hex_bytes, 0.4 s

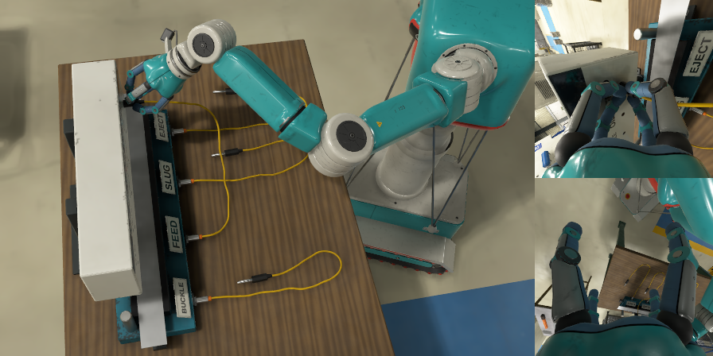R 271 793 1079, 0 100 0, -24 0 -97, 126, tips 0 -73 123, 72 0 123, 0 72 123, -72 0 123. L -206 943 711, -73 68 -9, 38 51 77, 4, tips 0 12 120, 4 0 116, 0 -5 117, -17 0 122. Camera 1131, 5 87 50, 100 -6 0

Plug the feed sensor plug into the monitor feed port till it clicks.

7FC8008018008008000008008008008008008008008008008008008007E382A7C4800800800DD98008AA82E8CA800845800732847719800835
